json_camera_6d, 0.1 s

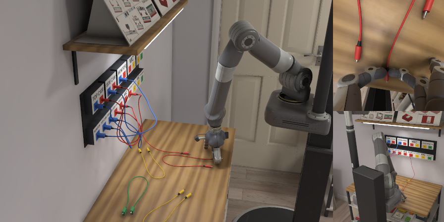R 246 241 2003, 7 86 50, -7 -50 87, 3, tips 0 -17 156, 30 109 169, 0 9 159, -30 103 172. Base. Camera 1852, 1 -91 -42
{"arm": {"position": [0.246, 0.241, 2.003], "rotation": [-0.995, 0.098, -0.027, -0.072, -0.495, 0.866], "gripper": 0.003, "thumb": [0.000, -0.017, 0.156], "index": [0.030, 0.109, 0.169], "middle": [0.000, 0.009, 0.159], "ring": [-0.030, 0.103, 0.172]}, "base": [0.000, 0.000, 0.000]}

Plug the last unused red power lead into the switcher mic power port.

{"arm": {"position": [0.246, 0.224, 1.995], "rotation": [-0.995, 0.098, -0.027, -0.072, -0.486, 0.871], "gripper": 0.000, "thumb": [0.000, 0.000, 0.146], "index": [0.030, 0.101, 0.174], "middle": [0.000, -0.019, 0.138], "ring": [-0.030, 0.097, 0.175]}, "base": [0.000, 0.000, 0.000]}
